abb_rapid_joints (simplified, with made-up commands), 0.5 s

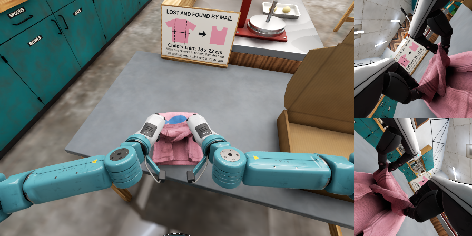R joints 53 34 -89 120 -20 -72 72, 473 -56 73, 52 0 -85, 79 38 49, 0, tips 16 34 124, 22 47 125, 4 46 125. L joints 41 34 -76 121 -22 -69 62, 473 62 75, 52 0 -85, -79 37 -49, 1, tips 15 -33 125, 20 -49 125, 5 -49 126. Torso joints 308. Base. Head 0 52. Camera 143 0 556, 62 0 -79, 0 -100 0
T_ROB_R: MoveAbsJ [52.6,34.2,-88.5,120.1,-20.4,-72.2,72.2], v10, fine, tool0;
T_ROB_R: g_MoveTo 0.0;
T_ROB_R: Set_thumb [16.2,33.9,124.4];
T_ROB_R: Set_index [21.6,47.2,124.7];
T_ROB_R: Set_middle [4.4,46.4,125.3];
T_ROB_L: MoveAbsJ [41.1,33.7,-75.6,120.9,-21.9,-69.1,62.5], v10, fine, tool0;
T_ROB_L: g_MoveTo 0.6;
T_ROB_L: Set_thumb [15.1,-33.2,124.8];
T_ROB_L: Set_index [19.6,-49.2,125.2];
T_ROB_L: Set_middle [4.7,-48.5,126.3];
Set_torso [307.9];
Set_base [0.0,0.0,0.0];
Set_head [0.1,52.0];

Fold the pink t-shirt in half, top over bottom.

T_ROB_R: MoveAbsJ [48.8,34.1,-90.7,118.6,-29.4,-71.7,75.1], v50, fine, tool0;
T_ROB_R: Set_thumb [18.0,56.1,116.3];
T_ROB_R: Set_index [19.1,31.8,117.5];
T_ROB_R: Set_middle [4.9,39.6,121.3];
T_ROB_L: MoveAbsJ [37.8,34.1,-78.5,119.3,-31.8,-67.6,67.0], v50, fine, tool0;
T_ROB_L: g_MoveTo 0.0;
T_ROB_L: Set_thumb [17.5,-58.2,115.1];
T_ROB_L: Set_index [19.5,-33.2,118.0];
T_ROB_L: Set_middle [4.9,-39.8,121.0];
Set_base [0.2,0.0,0.0];
